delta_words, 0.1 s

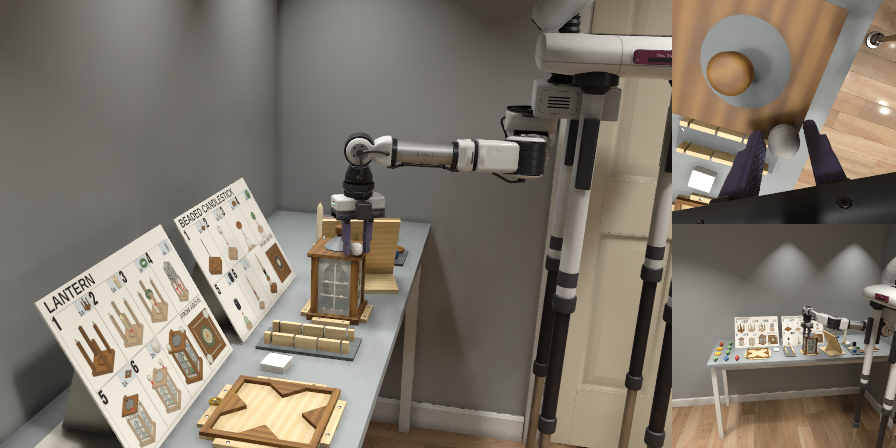R 60 490 1484, 1 100 0, 94 -1 33, 36. Base. Camera 672, 1 28 96, 100 -3 0

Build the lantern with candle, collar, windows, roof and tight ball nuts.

R right 0 ccw 29 B500500500
